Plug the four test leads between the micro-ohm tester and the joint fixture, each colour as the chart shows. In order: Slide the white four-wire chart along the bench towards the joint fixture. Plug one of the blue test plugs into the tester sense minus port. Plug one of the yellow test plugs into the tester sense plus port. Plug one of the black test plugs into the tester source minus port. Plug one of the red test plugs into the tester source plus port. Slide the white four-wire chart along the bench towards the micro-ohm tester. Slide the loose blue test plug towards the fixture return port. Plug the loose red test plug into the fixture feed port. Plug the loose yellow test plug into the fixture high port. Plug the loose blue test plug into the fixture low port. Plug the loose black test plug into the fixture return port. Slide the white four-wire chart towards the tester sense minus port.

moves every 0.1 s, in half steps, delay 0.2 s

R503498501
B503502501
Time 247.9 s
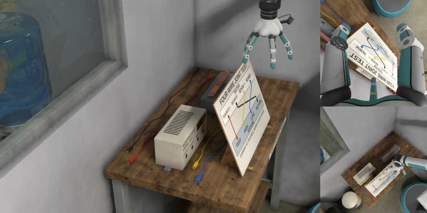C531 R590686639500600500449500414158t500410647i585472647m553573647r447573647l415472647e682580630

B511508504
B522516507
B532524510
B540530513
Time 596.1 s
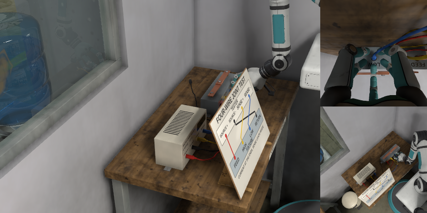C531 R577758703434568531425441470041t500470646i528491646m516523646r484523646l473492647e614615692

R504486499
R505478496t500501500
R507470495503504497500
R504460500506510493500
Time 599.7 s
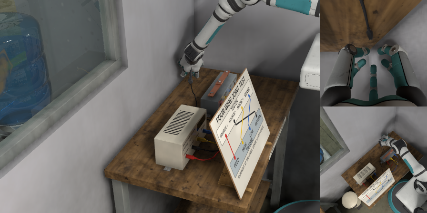C531 R525756752496569573450436558042t500471646i528491647m517524647r483523647l472491647e582634669

R508538493
R503526497
R503514497498500501500
R503506497t500500501i498500500m499499500r501499500l501501500
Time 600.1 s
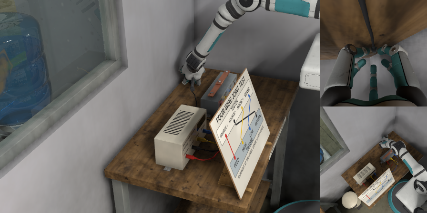C531 R526763750495569573450436558042t500471646i528491647m517524647r483523647l472491647e581639669

R501506497t500502501i495501500m497496500r503496500l505502500
R500508496
R500508496t500502501i496501500m497496500r503496500l505501500
R502506495t500501502i496500500m497496500r503496500l505502500
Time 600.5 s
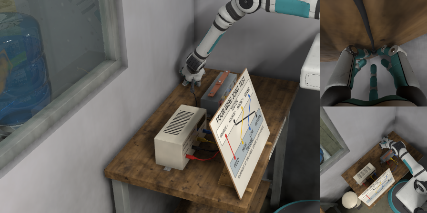C531 R526765750495569572450436558035t500477645i525492646m516522647r484521647l475492647e581640669

R502506495t500501502i496500500m497496500r503496500l505502500
R500506496t500501502i495499500m497496500r503496500l505502500
R500506496t500502501i494499500m497496500r503496500l505502500
R500508496t500502501i494498500m497496500r503496500l505502500
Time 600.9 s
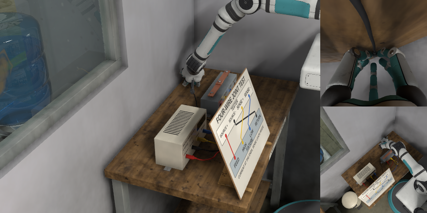C531 R526766749495569572450436558023t500483645i522497647m512517647r488516647l481494647e581641669

R500508496t500503501i493498500m497496500r503495500l505502500
R500508496i492497500m497495500r504495500l506501500
Rt500503501i491496499m497495499r504495499l506501499
R501506497t500503501i490496499m496495500r504495500l506502500
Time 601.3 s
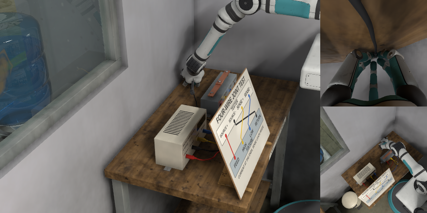C531 R526766748495569572450436558014t500487646i521500648m510513647r491512647l486496647e580642669

Rt500503500i489495498m496495499r504495499l506502499
Rt500504500i488495498m500499499r504494501l507502501
Rt500505500i487495498r505493501l508503501
Rt500506500i486495498
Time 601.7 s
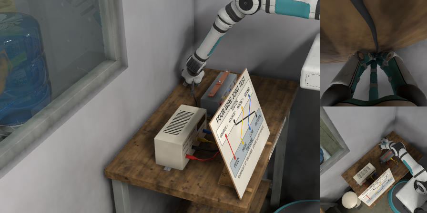C531 R526766748495569572450436558007t500489647i520503649m507510648r494509648l489496648e580642668

Rt500506499i484495499
Rt500504497i482495496m497496497r505491495l510503495
R501502502t500508495i480495490m494492495r508487492l515504492
R503496501r508487492
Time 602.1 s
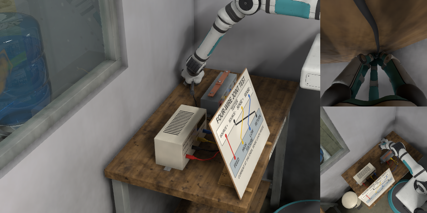C531 R526766748495569572450436558006t500491649i519505652m508511647r495509652l490498652e580642668

R504486500t500509495i480495490m495492496r508487493l515505493
R504476500i480496491
R504466499t500509495m496494497r509487493l517506492
R502462499t500511495i481499491m495493496r510486492l518507491
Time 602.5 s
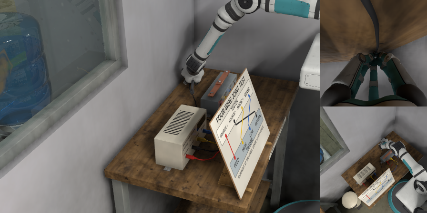C531 R526764748495569572450436558002t500491648i516502650m505507645r495507651l491496652e580640668

R500464500t500511494i480499490m495493495r511485491l518507490
R503470501t500510495i482499492m496495497r509487493l516506492
R503478501i482499491
R502484499
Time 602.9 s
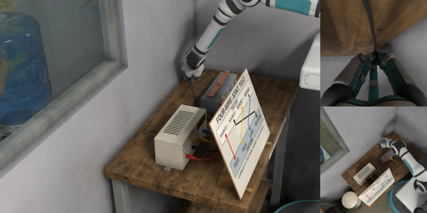C531 R526757748495569572450436558001t500491648i517502650m506506645r496506651l492497651e581634668

R502490499m495495496
hold
hold
hold
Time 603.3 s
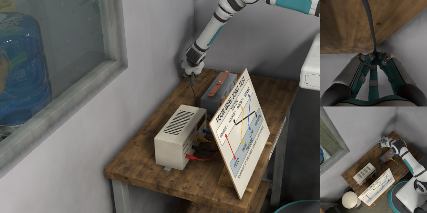C531 R526755748495569572450436558001t500491648i517502650m506506645r496506651l491496651e581631668

R502510499
R502522499
R502534499
R502538499
R502538499
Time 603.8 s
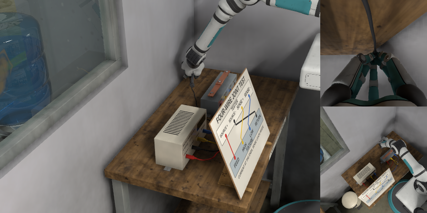C531 R526757748495569572450436558001t500490648i517502650m506506645r496506651l491496651e581633668

R502532499
R504524499
R504518499t500510494i481499491r510487492l517506491
R504518499t500511494i479499490m494492495r511485491l519507490
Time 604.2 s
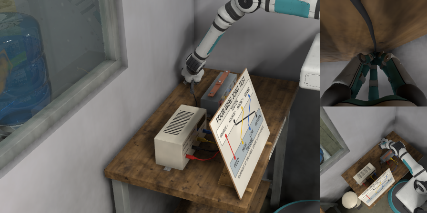C531 R526765748495569572450436558001t500491648i516502649m506507645r496506651l491497651e580641668

R504518499499500498500t500512493i477499488m493491493r512483489l522507488
R504514500i476499487m492489492r514481488l524508487
R504508500t500514492i474500486m491487491r515479486l526509486
R504500500t500515490i473500484m490486489r516478484l527509483
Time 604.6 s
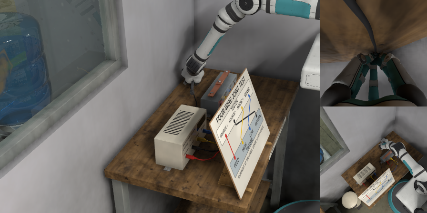C531 R526766748495568573450435557001t500492648i516503649m505508645r495507651l491497651e580642668

R504492500l527509484
R504480500
R504468499
R504468499t500512493i478499488m494492494r512484489l521508488
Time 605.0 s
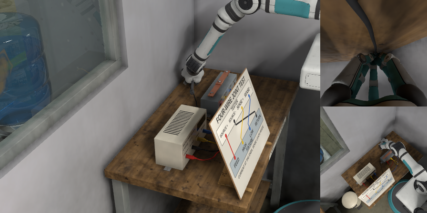C531 R526765748495569572450436558000t500492648i516503649m505507645r496506651l492496651e580641668

R502474499
R503486501
Rt500510494i480499490m495494495r510486491l518507490
R502498499t500512493i478499489m494492494r512484490l520508489
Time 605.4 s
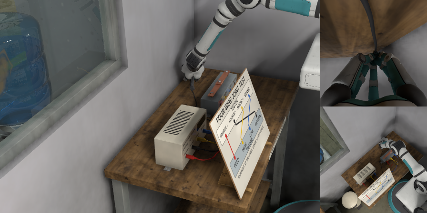C531 R526759748495569572450436558000t500491648i516502649m505506645r495506651l491496651e581635668

Rt500510494i480499490m495494495r510486491l518507490
Rt500509496i482498492m496495497r509488493l516506492
hold
R504490499500498500500t500509495
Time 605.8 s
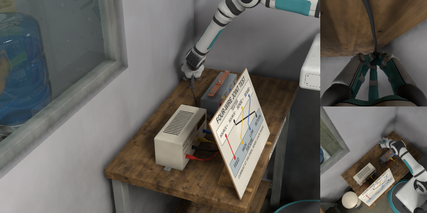C531 R526759748495569572450436558001t500491648i516502649m505507645r495506651l491496652e581635668

R504476494502496499500
R505460485502492499500
R505448479503488497500
R505438470505486496500
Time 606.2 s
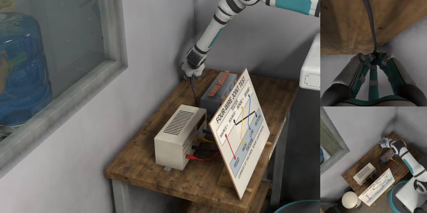C531 R526756747494568573448436556001t500491648i517502650m506506645r495506651l491496652e581632668

R506434459505482496500
R507436446505478496500t500510495i481499491m495495496r510487492l517507491
R507444435502476495500t500512494i479500490m494493495r511485491l520508490
R506454429502476493500t500513493i477500488m493492493r512483489l522508488
